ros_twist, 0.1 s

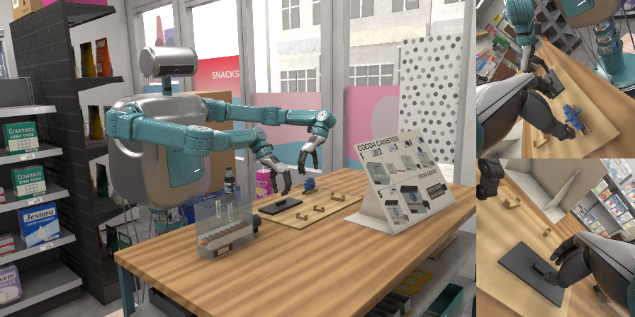R 502 99 73, 0 0 -100, 98 -21 0, 27, tips 15 26 124, 21 68 125, 4 68 125. L 526 307 112, 0 0 -100, 21 98 0, 81, tips 15 2 125, 21 -95 126, 4 -95 126. Base. Camera 1152 -1108 493, -56 81 -21, 83 56 -5

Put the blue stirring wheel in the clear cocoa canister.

right_twist: {linear: {x: -0.003, y: 0.003, z: -0.012}, angular: {x: 0.00, y: 0.00, z: 0.00}}
right_gripper: {position: 0.026}
right_thumb: {thumb_x: -0.001, thumb_y: 0.016, thumb_z: 0.000}
right_index: {index_x: 0.000, index_y: -0.017, index_z: 0.002}
right_middle: {middle_x: 0.000, middle_y: 0.000, middle_z: 0.000}
left_twist: {linear: {x: -0.001, y: 0.000, z: -0.105}, angular: {x: 0.00, y: 0.00, z: -0.04}}
left_gripper: {position: 0.081}
left_thumb: {thumb_x: 0.000, thumb_y: -0.010, thumb_z: 0.000}
left_index: {index_x: 0.000, index_y: 0.000, index_z: 0.000}
left_middle: {middle_x: 0.000, middle_y: 0.011, middle_z: 0.000}
cmd_vel: {linear: {x: 0.000, y: 0.000}, angular: {z: 0.00}}
